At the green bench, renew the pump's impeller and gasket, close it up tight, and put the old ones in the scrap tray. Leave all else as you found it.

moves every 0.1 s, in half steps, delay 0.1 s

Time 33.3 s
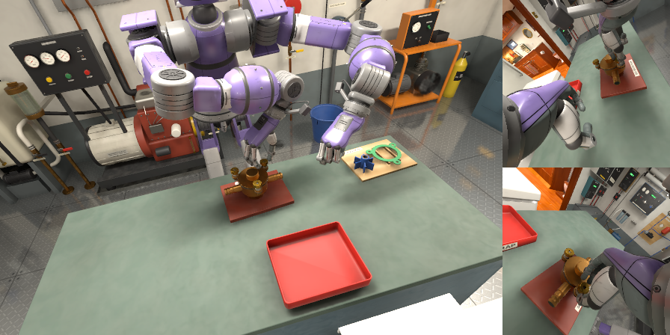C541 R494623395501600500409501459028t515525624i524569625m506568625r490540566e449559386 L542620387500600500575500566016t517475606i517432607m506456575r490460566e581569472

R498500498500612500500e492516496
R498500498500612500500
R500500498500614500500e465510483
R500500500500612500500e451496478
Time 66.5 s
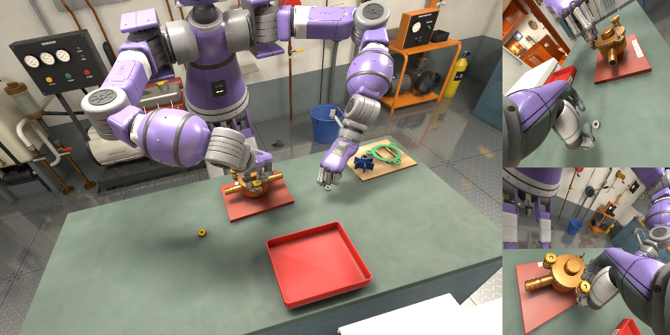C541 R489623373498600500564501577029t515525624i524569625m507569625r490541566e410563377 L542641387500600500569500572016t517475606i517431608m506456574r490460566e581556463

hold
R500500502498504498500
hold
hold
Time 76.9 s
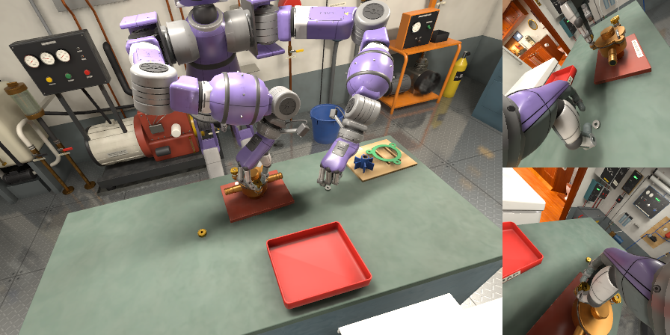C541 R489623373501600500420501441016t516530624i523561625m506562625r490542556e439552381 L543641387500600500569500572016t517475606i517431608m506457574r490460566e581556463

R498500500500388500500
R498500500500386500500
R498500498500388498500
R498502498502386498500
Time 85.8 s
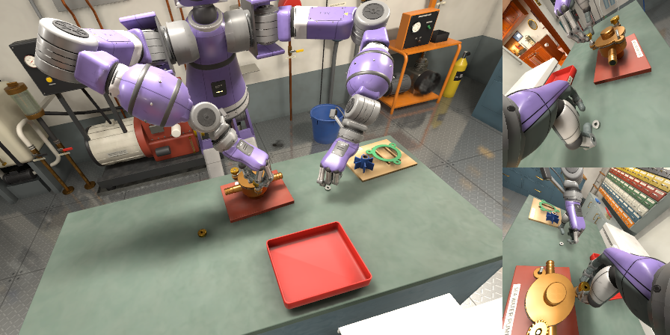C541 R489621373499600500595501468016t515530624i523561625m506562625r490543555e405530380 L543641387500600500569500572016t517475606i517431608m506457574r490460566e581556463

hold
hold
R500494498
R498490498e490502500
R496480500e480506501
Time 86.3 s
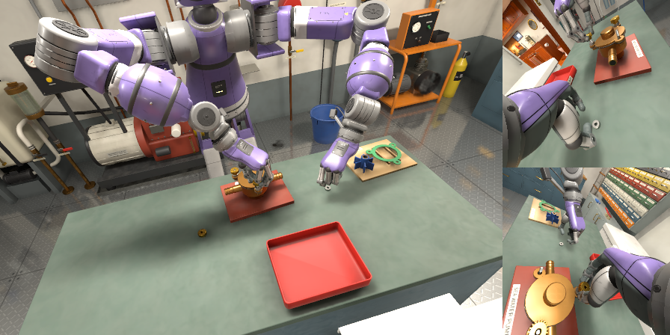C541 R489620373499600500595501468016t515530624i523561625m506562625r490543555e404530381 L543641387500600500569500572016t517475606i517431608m506456574r490460566e581556463

R488476498500504500500e470504503
R470474495500510500500e450510506 L500498500
R448478492500514500500e428518510 L500492500
R424486487500522500500e407522519 L498472500
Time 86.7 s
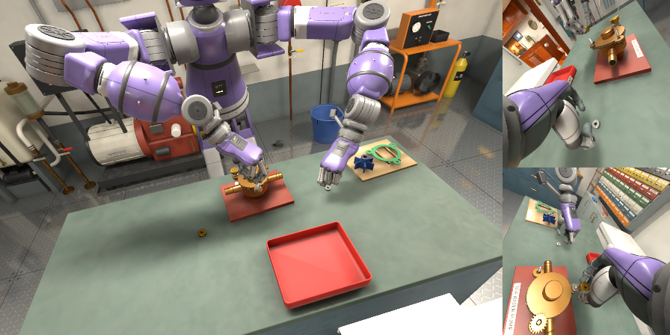C541 R483615372500600500593500462016t515530624i523561625m506562625r490543555e394532382 L543640386500600500569500572016t517475606i517431608m506456574r490460566e581556463

R403498483500528500500 L498454500
R393498482500532500500e393534540 L500428500
R395498482500530500500t502517495e394536548 L496414498
R395504482500530500500t502518494m500491496 L484416495500504500500
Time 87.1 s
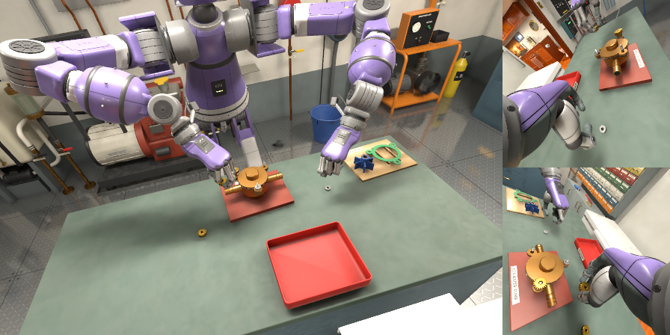C541 R461614368500600500582500443016t515530624i523561625m506562625r490543555e371539390 L542626386500600500569500572016t517475606i517431608m506456574r490460566e582550467

R401514483502528500500i499492497e418538557 L468432491502510500500
R424530487500522500500e440540546 L443454484500516500500
R444552490500516502500 L421476479500522500500
R468576493500510502500 L407490473500526500500
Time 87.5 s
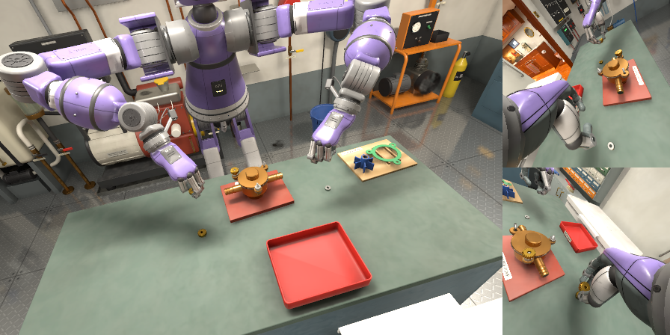C541 R445619366501600500572500431016t515531624i524561625m506562625r490543555e359545399 L533616384500600500575500566016t517475606i517431608m506456574r490460566e582548465

R486596496e504554494 L401498471500528500500
R498596498t503519494i498491498m500490496 L401502471500528500500
R500588500t503520493i498491497 L399500473500528500500e459496417
R502568500 L399502473500528502500e451498416
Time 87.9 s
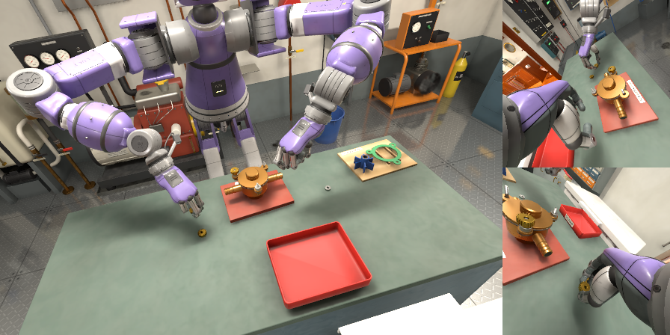C541 R442638365500600501570501429016t515531624i524561625m506562625r490543555e359555399 L512616378501600500587500549016t517475606i517431608m506456574r490460566e576547448

R500546500 L403504473500526502500
R500526500 L415510477500522502500
R500512502 L435514484500518500500
L460516491498512500500
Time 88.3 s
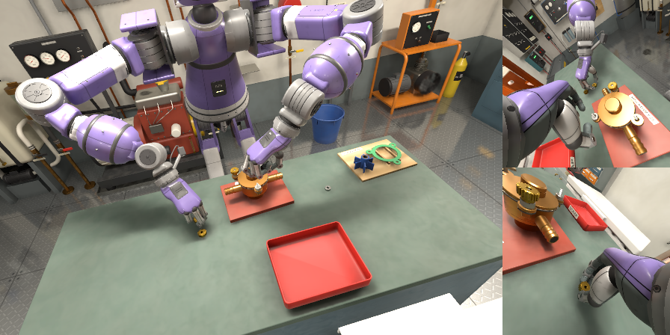C541 R442647365500600500570501429016t515531624i523561625m506562625r490543555e361561397 L492617373500600501595500532016t517475606i517431608m506456574r490460566e563548430

R500500500 L480514495498506500500
L494508496
hold
hold
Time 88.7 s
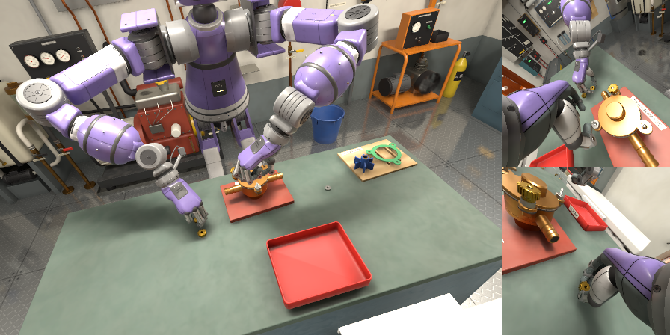C541 R442647365500600500570500429016t515531624i523561625m506562625r490543555e361561397 L489619372500600500596500529016t517475606i517431608m506456574r490460566e561550428

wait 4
Rt501510497i499495499m500495498 L502506500
Rt500499500i500499500m500499500 L502514500
Ri500501500m500501500 L502524500
R500494500t500499500i500502500m500502500 L500532500e496512496
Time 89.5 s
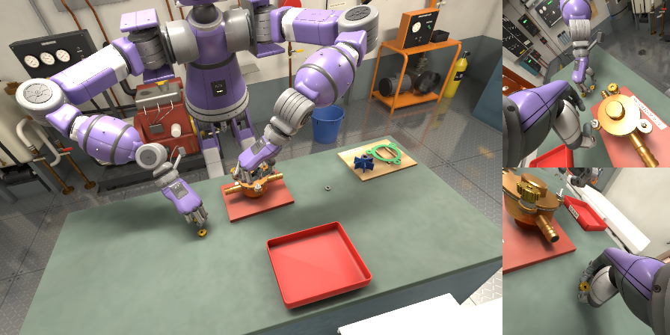C541 R442647365500600500570500429018t515529624i524562626m506563625r490543555e361561397 L489621372500600500596500529016t517475606i517431608m506456574r490460566e561552428

R500474500t500499500i500503500m500503500 L500536500e496514496
R500452500t500498500i500503500m500503500 L500536500e496516496
R500448500t500496500i500505500m500505500r500498504 L500532502e496516496
R500458500m500504500r500499505 L500520500
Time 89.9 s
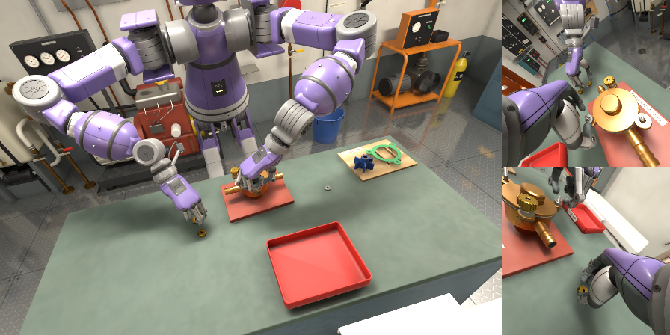C541 R442642365500600500570500429022t515528624i524565625m506566625r490543555e360558398 L489628372500600500596500529016t517475606i517431608m506456574r490460566e561554427

R500476500i500503500r500499505 L500512500
Rr500499506
R500498500r500499505
Rr500499504
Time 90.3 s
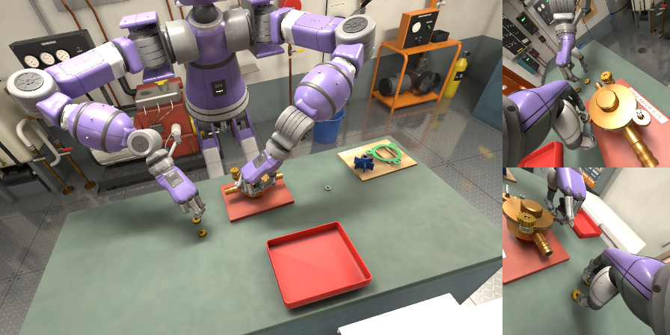C541 R442636365500600500570500429030t515525624i524569626m506570626r490541563e359556399 L489631372500600500596500529016t517475606i517431608m506456574r490460566e560556427

R500500500 Lt500497500i500503500
Rr500500501 Lt501495500i501505500
hold
Rr500500501 Li500505500
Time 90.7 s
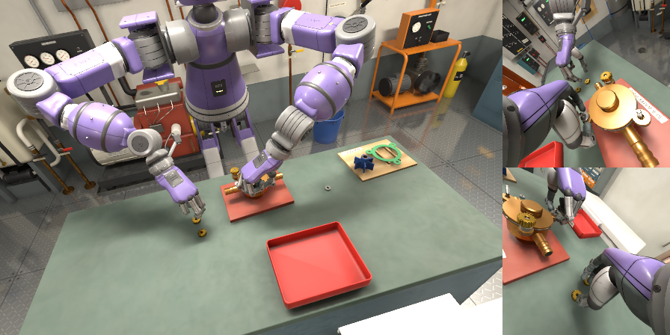C541 R442636365500600500570500429030t515524624i524569626m506570626r490540565e359556399 L489631372500600500596500529012t517472606i517434608m506456574r490460566e560556427

Li500505500
Lt499503500i500505500
Lt499501499i500501499
Lt500497498i501504498m500500499r500500498
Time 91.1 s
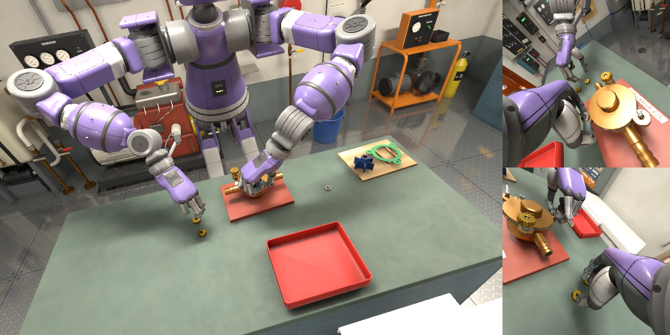C541 R442636365500600500570500429030t515524624i524569626m506570626r490540566e359556399 L489631372500600500596500529009t518471607i518438608m506457574r490460566e560556426

Lt501493497i501506496m500500497r500500497
Lr500500497
L500500500t501492497i502509496m500500497r500500497
L500496500t501493497m500500497r500500497
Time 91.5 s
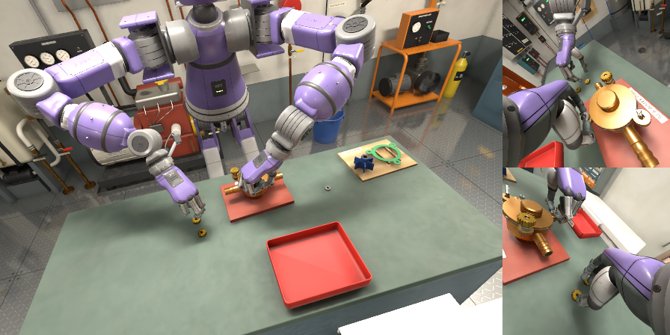C541 R442636365500600500570500429030t515524624i524569626m506570626r490540566e359556399 L489631372500600500596500529008t517470606i518437608m506456571r490460563e560556427

L500492500m500500497
L500482500m500500497r500500497
L500472500
L500466502t501493497i501507497m500500497r500499497
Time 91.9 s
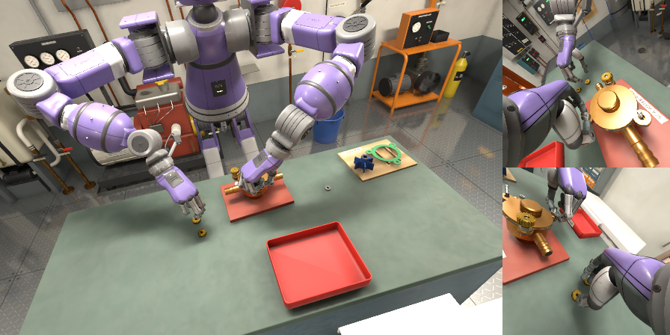C541 R442636365500600500570501429030t515524624i524569626m506570626r490540566e359556399 L489629372500600500596500529005t518468606i519440607m506456568r490460560e560555427

L502466502m500500497
R500496500 L514468508500496500500m500500497r500499498
R500490500 L529474515500492500500t500493497i501508496m500499498r500499499e523476525
R500470500 L551482530502486500500e538474545
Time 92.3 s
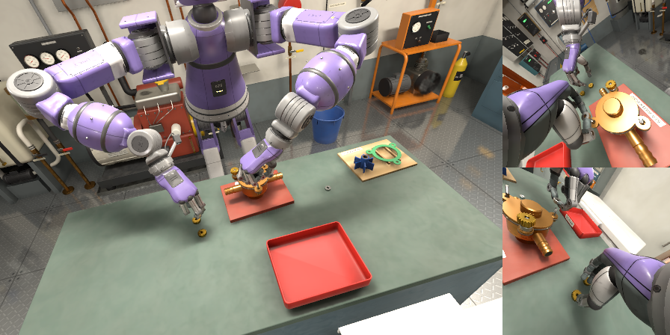C541 R442636365500600500570501429030t515524624i524569626m506570626r490540566e359555399 L491621373500600500595500531004t519467606i519440608m506456564r490459557e564550430

R500448500500502500500 L571490542502478502500
R504428502500508500500 L588496549500474500500i501509496m500499499r500499499
R506418504500520500500 L596498555500472500500
R510434508500544500500e514476488 L598500557500470500500e550494608
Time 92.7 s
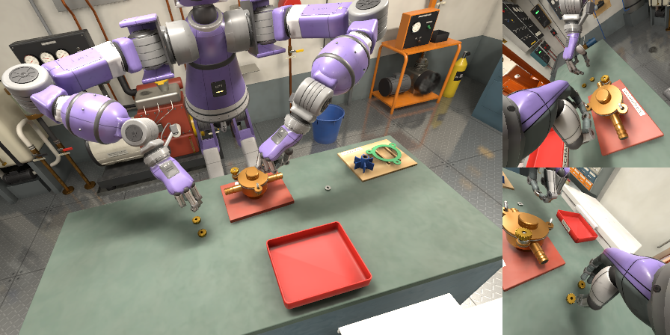C541 R442626365500600500568500427030t515524624i524569626m506570626r490540566e357552401 L504619381500600500590500544004t519467605i519440608m506455563r490458556e572547442

R514458512500570500500e541482463 L600502557502470500500e542498613
R521482515500592502500e576492435 L596502553502472500500e534506607
R523496517500606500500e609500420 L592510551502472500500e524514605
R525500519500614500500e631508420 L576528543500476500500e513518584
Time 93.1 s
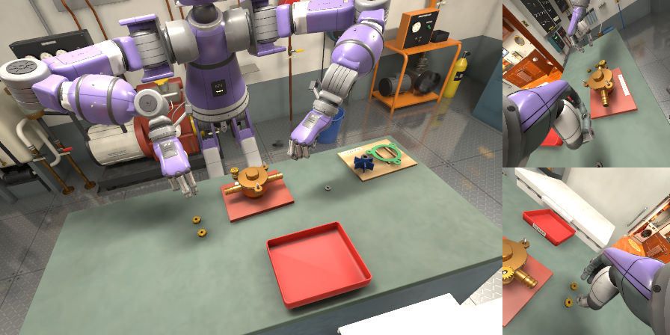C541 R446616368500600501518501402030t515524624i524569626m506570626r490540566e370549389 L528620394499600500577500564004t519467606i518440608m506455562r490457556e583549471

R525500519500614502500e642512433 L557548532500484498500
R527502519500614502500e642486447 L535576519502490498500
R527502519500614502500e639456467 L516596507e499536484
R525502517500612502500e626438486 L504600502e497538470
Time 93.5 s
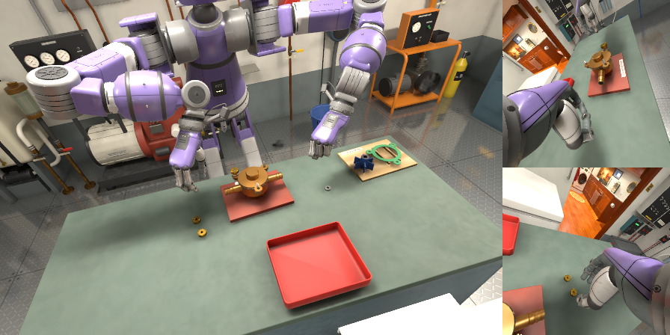C541 R451616372501600500440501420030t515524624i524569626m506570626r490540566e399545378 L538632400500600501569500572004t519467606i518440608m506455562r490457556e583554476

R525500519500614502500e608440498 L500590502498500500500e495532468
R525500519500616500500 L500570500e495524472
R525500519502614500500 L500550500e495518478
R523504519502612500500 L500528500
